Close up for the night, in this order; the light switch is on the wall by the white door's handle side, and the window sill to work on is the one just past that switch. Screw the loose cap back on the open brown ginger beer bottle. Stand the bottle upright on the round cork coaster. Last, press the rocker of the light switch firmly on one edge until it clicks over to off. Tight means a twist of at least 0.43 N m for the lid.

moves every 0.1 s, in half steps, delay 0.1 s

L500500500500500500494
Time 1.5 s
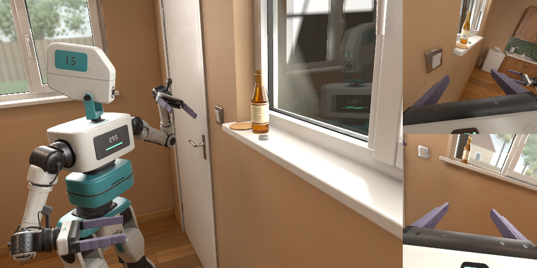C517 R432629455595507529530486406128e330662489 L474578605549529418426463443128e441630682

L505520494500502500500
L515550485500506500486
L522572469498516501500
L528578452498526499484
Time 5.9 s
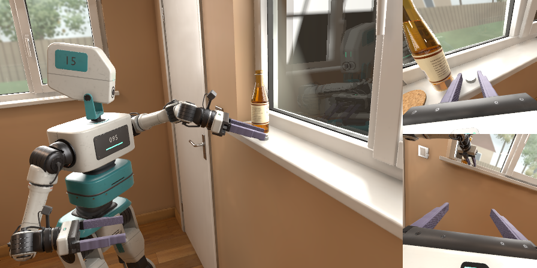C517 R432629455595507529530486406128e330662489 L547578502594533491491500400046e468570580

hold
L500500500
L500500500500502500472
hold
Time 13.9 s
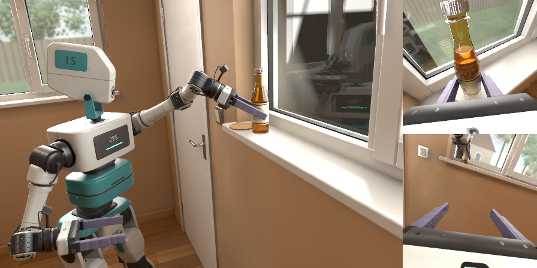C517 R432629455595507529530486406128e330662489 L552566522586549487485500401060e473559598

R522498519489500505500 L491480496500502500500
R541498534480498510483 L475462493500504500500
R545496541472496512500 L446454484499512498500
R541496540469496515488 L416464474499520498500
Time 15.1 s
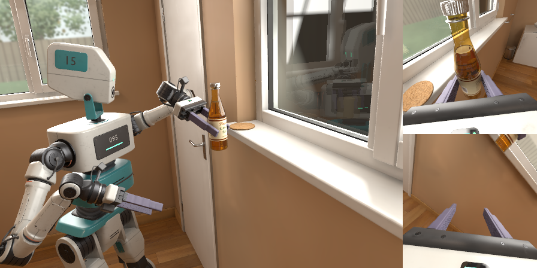C517 R455626477581553525555448435083e347642456 L509578505568548445437500423060e479566613

R523488529471484517500 L446588495500538500500
R521486529473482516494e583454472 L448588500500538500500e517556558
R521482529473482516500 L450588506501536502500e512556557
R519478530473482516494 L452588508500536500500e508556556
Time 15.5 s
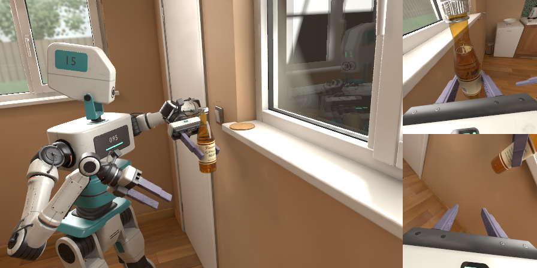C517 R460623482571567522567444451070e360634450 L499596504552548429419501441060e483575622

R517476530476480517500 L451590510500536500500e503556553
R515474529476480517496e580436496 L449592512500536500500e498554552
R512472528478478517500e565422494 L452592514501534502500e495550549
R510470526478478519500e555412495 L453592516500534500500e494544545
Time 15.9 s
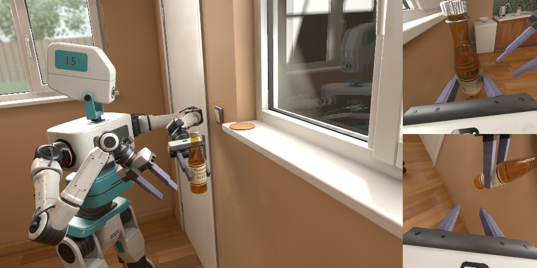C517 R464617489556581517582448476060e383616448 L487620507528549417405500468060e483591637

R508468527480478518500e550408500 L451592518500534500500e491540540
R506466527480476518500e545410506 L452592520500530500500e490536536
R504468530481476520500e546412514 L454590520500528500500e491528526
R507470531483476520500e544416523 L458588520501526502500e492522517
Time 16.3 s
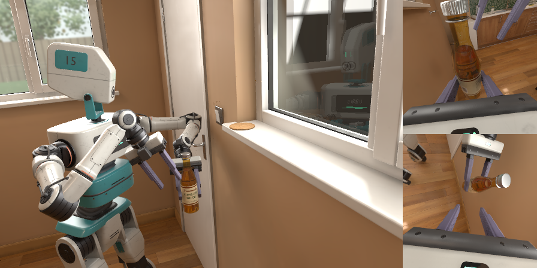C517 R465611496539591512592460500060e394596449 L476641511507548413400501492060e481600644

R508474535485476519500e540420530 L468572518501516502500e493524510
R508478541485474519500e540420536 L477550513e493530506
R509482545485474521500e537424543 L486526508500502500500
R509484547487474520500e538430552 L493508504
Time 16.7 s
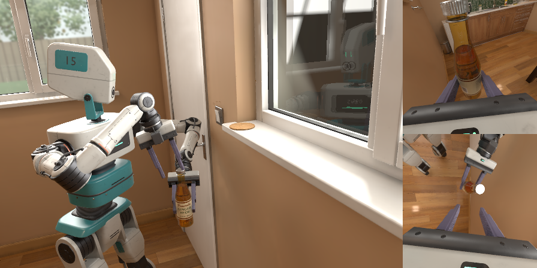C517 R467606504522597507595477522060e403578458 L471653514500549413400500500060e480605646

R510490549489474520500e537436558
R509496554490474522500e538442566
R509500552491476519500e533454565
R509504545494482514500e527468557
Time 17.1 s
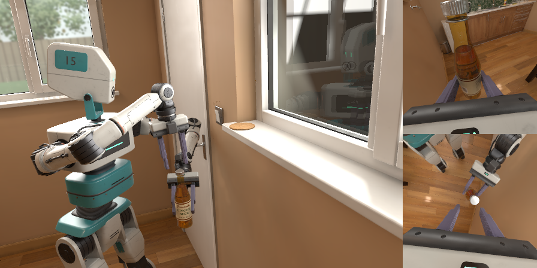C517 R470604516505600501591495542060e412565472 L471654514500549413400500500060e480605646

R506502529498488509500e515478537
R502500514499494504500e505486517
hold
R500500500
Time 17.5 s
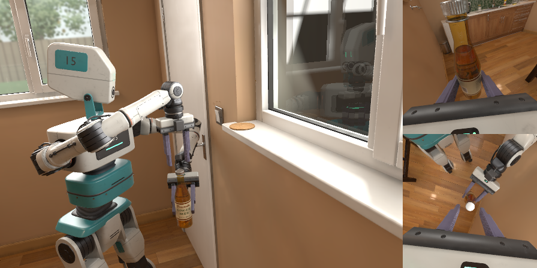C517 R471605520500600500588501547060e414562478 L471654514500549413400500500060e480605646

L500498500
hold
R500504500500500500493
R502524501e492496494
